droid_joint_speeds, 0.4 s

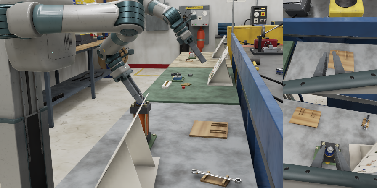R joints 92 -11 -115 124 -129 91 134, 424 124 198, 55 7 -83, 14 -99 0, 32. L joints 114 67 -120 121 -122 70 81, 628 442 334, 54 20 -82, 34 -94 0, 20. Torso joints 831. Base. Camera 937 -1200 561, -35 91 -23, 94 35 -3

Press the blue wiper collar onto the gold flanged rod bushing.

[0.03, 0.01, 0.04, 0.02, 0.04, 0.01, -0.01, 1.00, 0.00, 0.00, 0.00, 0.00, 0.00, 0.00, 0.00, 0.84, -0.001, 0.000, 0.000, 0.000]
